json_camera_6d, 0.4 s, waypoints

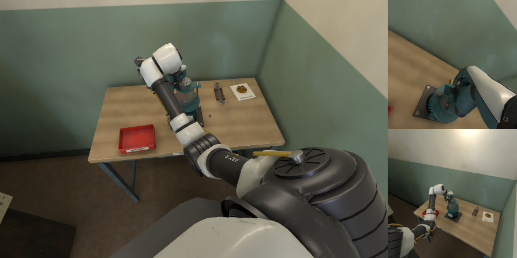R -87 -186 767, 0 58 81, 5 -81 58, 11, tips 17 28 106, 18 66 108, 7 43 75, -10 40 66, -21 39 59. Base. Head -36 54. Camera 732, 0 -59 -81
{"arm": {"position": [-0.087, -0.186, 0.767], "rotation": [-0.999, -0.044, 0.029, 0.052, -0.811, 0.583], "gripper": 0.011, "thumb": [0.017, 0.028, 0.106], "index": [0.018, 0.066, 0.108], "middle": [0.007, 0.043, 0.075], "ring": [-0.010, 0.040, 0.066], "little": [-0.021, 0.039, 0.059]}, "base": [0.000, 0.000, 0.000], "head": [-0.630, 0.934]}

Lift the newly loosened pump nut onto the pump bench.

{"arm": {"position": [-0.087, -0.184, 0.768], "rotation": [-0.999, -0.043, 0.028, 0.052, -0.811, 0.583], "gripper": 0.006, "thumb": [0.017, 0.033, 0.106], "index": [0.018, 0.061, 0.108], "middle": [0.007, 0.043, 0.075], "ring": [-0.010, 0.040, 0.066], "little": [-0.022, 0.039, 0.059]}, "base": [0.000, 0.000, 0.001], "head": [-0.630, 0.934]}
